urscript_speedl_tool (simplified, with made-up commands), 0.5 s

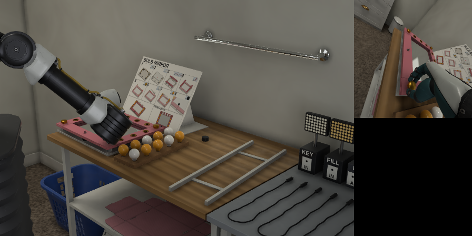R -279 711 1763, 8 99 9, -33 -6 94, 19, tips 15 28 125, 24 61 125, 6 62 125, -11 43 56, -22 42 51. Base. Camera 779, 0 34 94, 100 1 0

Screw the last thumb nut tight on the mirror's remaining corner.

speedl(in_tool([-0.005, -0.004, -0.005, -0.12, 0.07, -1.09]), a=5)
rq_move(245)
set_thumb([-0.001, 0.007, -0.002])
set_index([-0.001, -0.003, -0.001])
set_middle([0.000, -0.003, -0.001])
set_ring([0.000, 0.000, 0.000])
set_little([0.000, 0.000, 0.000])
set_base([0.000, 0.000, 0.000])
